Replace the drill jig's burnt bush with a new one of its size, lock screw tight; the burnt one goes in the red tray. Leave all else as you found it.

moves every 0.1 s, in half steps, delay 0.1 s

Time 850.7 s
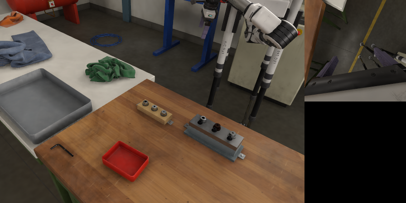C538 R565609535488598513504488599110e628582462

hold
R501500492500498500500
R501500476497494500500
R500498448494488500500
R500496419493482501500
R502496394490476501500
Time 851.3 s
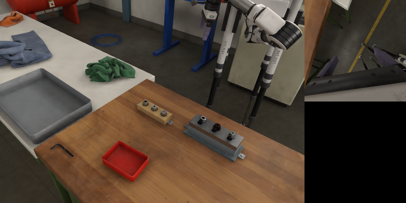C538 R565609527487599509498490600110e632582462

R502498375488472502500
R500496367487470503500e581492502
R500496364487468503500e579482509
R501494365485468504500
R500496364487470506500
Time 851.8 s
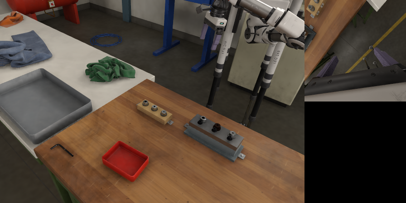C538 R566608493484599495471500596110e651582461

R502496362487470506500
R502496362488470508500
R500496364486470509500
R498496365486470509500
R497494364486468512500
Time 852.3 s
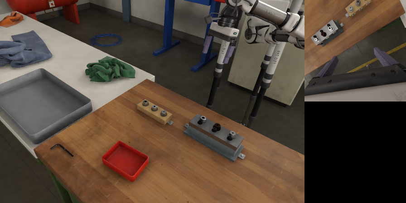C538 R566607457481596480446507584110e661583462

R499494362488470513500
R499494362488470513500e496512495
R497494364488470513500
R496496365486472514500e481518490
R497494364487472516500e474520488
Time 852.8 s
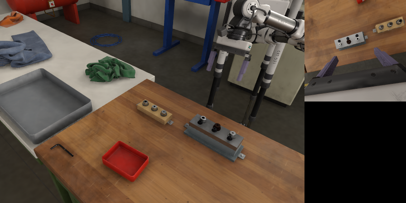C538 R567605420479591465424507565110e661585462

R498496368490472516500e470518489
R498494374489474515500e468512493
R497496395489480515500
R497496422492486512500
R495496454495490507500
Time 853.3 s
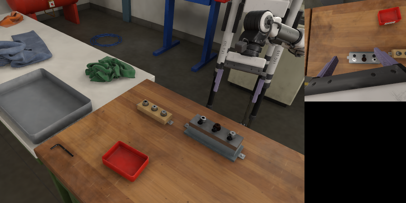C538 R567604388476585452411501546110e654589459

R494498481
R495498494
R499500498498500501500
hold
hold
